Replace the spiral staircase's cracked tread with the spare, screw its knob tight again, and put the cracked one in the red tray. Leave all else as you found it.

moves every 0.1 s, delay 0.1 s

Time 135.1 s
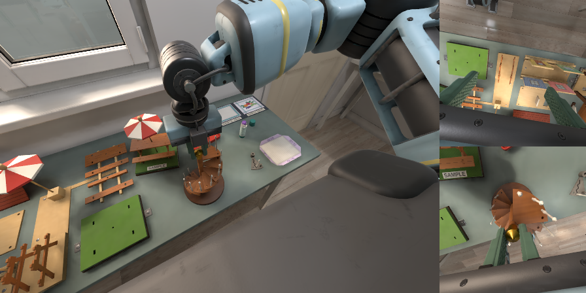C551 R485584308499600501596500528021e559514324 L389562234500600500410500456110e380507157 E474551

R501504499499556500500e497490496
R500504499499556500500e496488495
R500504499500555500500
R500504499500544500500
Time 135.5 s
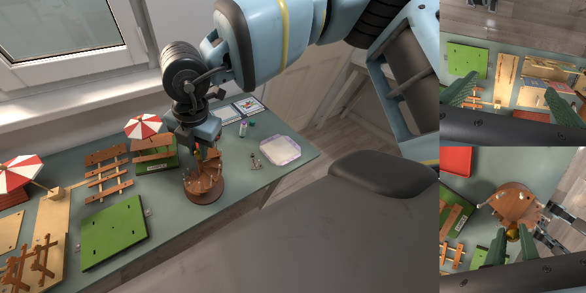C551 R485584308500600500585500448021e558509322 L389562234500600500410500456110e380507157 E474551

R500504500499532500510
R500504500499518500509
hold
hold
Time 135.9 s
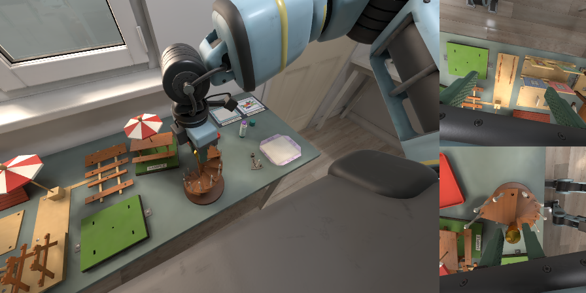C551 R486585308500600500558500419030e558507321 L389562234500600500410500456110e380507157 E474551

R500499499500499500500
R500498499500492500500
R500497500500482500500
R500498501500466500500
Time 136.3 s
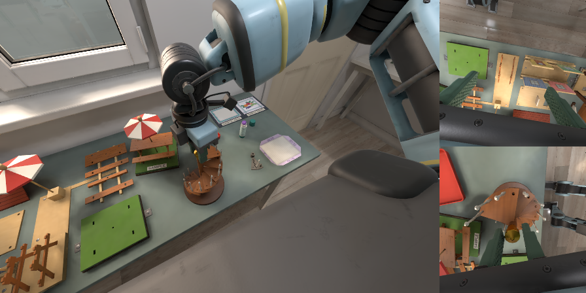C551 R486585308500600500565500424030e558507322 L389562234500600500410500456110e380507157 E474551

R500499500500452500500e502507503
R500501500500446500500
R500500500501445500500
R500500500500445500500
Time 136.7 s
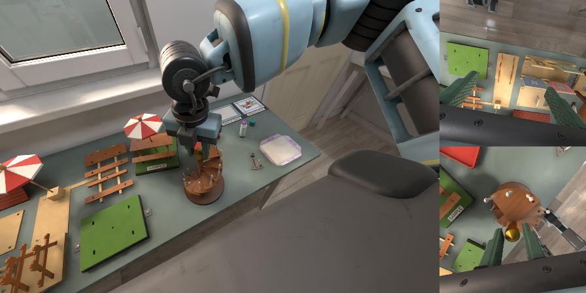C551 R486584308500600500599500485030e559510323 L389561234500600500410500456110e380507157 E474551

R500500500500445500500e501508503
R500500500500444500500
R500500500500444500500
R500501500500445500500
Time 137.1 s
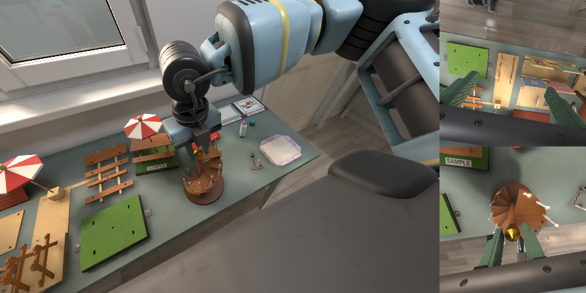C551 R486584308500600500578500563030e559515325 L389561234500600500410500456110e380507157 E474551

R500500501500445500500e500507502
R500500500500444500500
R500500500500444500500
R500501500500444500500e500508502
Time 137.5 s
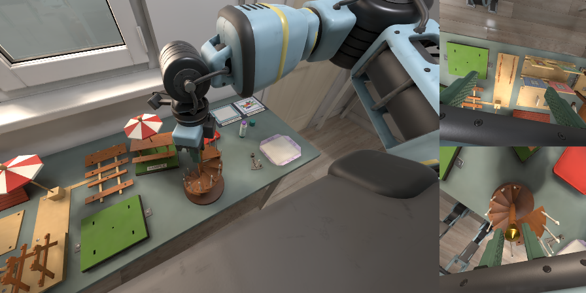C551 R486584308500600500506500600030e560519326 L389562234500600500410500456110e380507157 E474551

R500500500500445500500
R500500499500445500500
R500500499500445500500e499505501
R500500500500444500500
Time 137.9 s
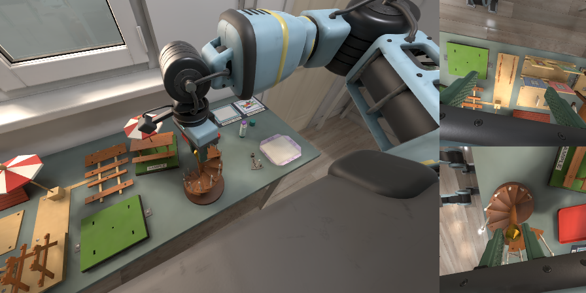C551 R486584308500600500431500572030e560523327 L389561234500600500410500456110e380507157 E474551

R500500501500444500500
R500501501500445500500e500506502
R500500500500445500500
R500500499500445500500
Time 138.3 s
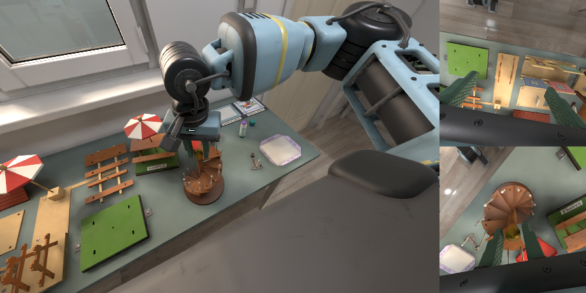C551 R486584308500600500400500498030e560525327 L389562234500600500410500456110e380507157 E474551

R500500500500444500500
R500500501501444500500e498503500
R500500500501444500500
R500500499500444500500
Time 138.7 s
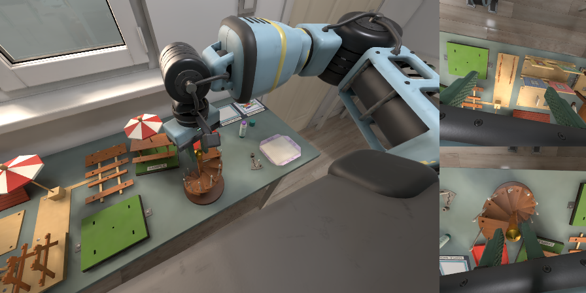C551 R485585308500600500435500424030e560529328 L389562234500600500410500456110e380508157 E474551

R500501500500447499500
R500500501500456500500e498502500
R500500500500468500500
R501500500500483500500
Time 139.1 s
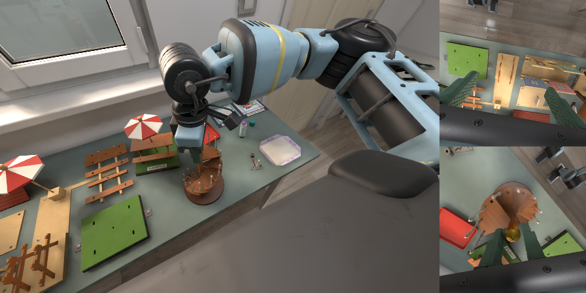C551 R486585308500600500500500400030e560530328 L389562234500600500410500456110e380507157 E474551

R500499500500494500500
hold
R500500500500500500482
hold
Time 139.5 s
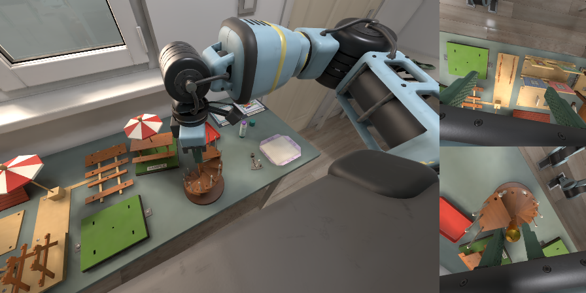C551 R486584308500600500510500400030e560530328 L389562234500600500410500456110e380507157 E474551

hold
hold
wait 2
R500502500500508500500
R500503500500519500500
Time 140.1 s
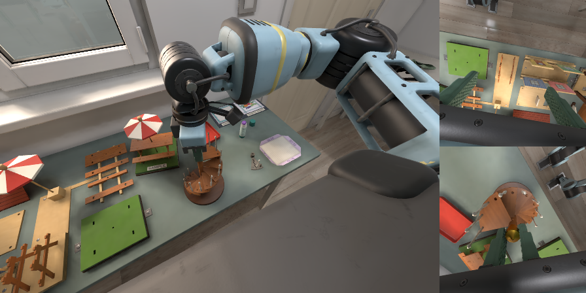C551 R486584308500600500510500400021e560530328 L389562234500600500410500456110e380507157 E474551

R500503500500535500500
R500504500500548500500e499495499
R500504500500555500500
R500504500500556500500
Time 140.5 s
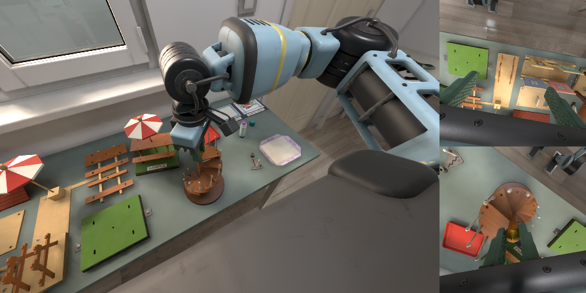C551 R486585308500600500463500407021e560529328 L389562234500600500410500456110e380508157 E474551

R500504500500556500500
R500504501500556500500e499494499
R500504501500556500500e500493499
R500504501500556500500e500495499
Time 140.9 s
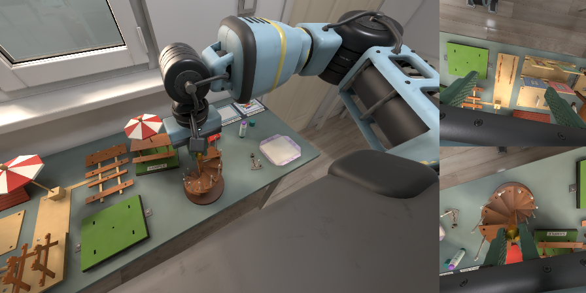C551 R485585308500600500406500465021e560527328 L389562234500600500410500456110e380508157 E474551

R500504501500557500500e500496500
R500504501500557500500e501495499
R501504501500556500500e500496499
R501504501500556500500e500496499
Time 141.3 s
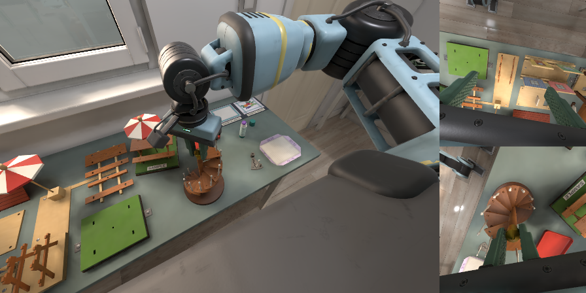C551 R485584308500600500411500545021e560524327 L389562234500600500410500456110e380507157 E474551

R501504501500556500500e501495499
R501504500500556500500e500492498
R501504500500557500500
R501504500500557500500
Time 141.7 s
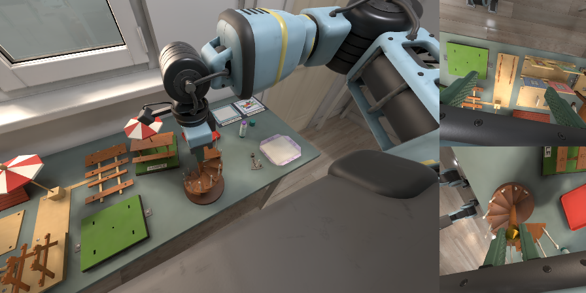C551 R485584308500600500473500596021e560521326 L389562234500600500410501456110e380507157 E474551

R501504500500556500500
R501504500500556500500
R501504500500556500500e498490497
R501504499499556500500
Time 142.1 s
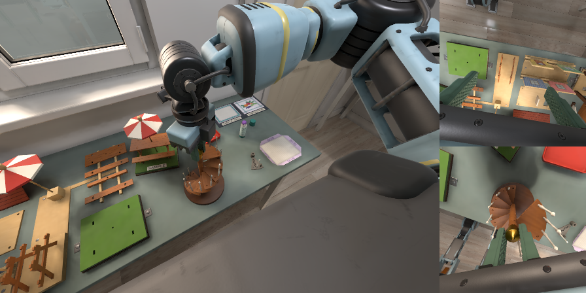C551 R485584308499600500553500585021e560518326 L389561233500600500410500456110e380507157 E474551

R501504499499556500500
R501504499499557500500
R501504499499556500500e498492497
R500504499499556500500e496490496
